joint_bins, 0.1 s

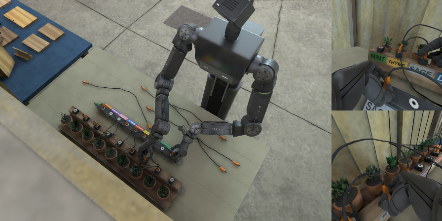R joints 32 9 -39 80 -10 -66 115, 646 -70 110, 51 47 -72, 55 -82 -14, 0, tips 19 30 90, 15 48 91, 6 38 53, -9 36 47, -19 35 43. L joints 21 19 -61 92 -32 -57 136, 528 8 51, 55 -55 -63, -75 -66 -7, 2, tips 16 -29 91, 16 -48 92, 6 -38 53, -9 -37 47, -18 -35 43. Torso joints 825. Base. Camera 908 244 1314, -41 -29 -87, -58 81 0

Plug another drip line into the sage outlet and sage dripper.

129 126 127 125 125 126 128 0 128 128 128 128 128 128 128 128 128 128 128 128 128 128 128 128 126 127 125 124 125 127 0 128 128 128 128 128 128 128 128 128 128 128 128 128 128 128 128 128 128 128
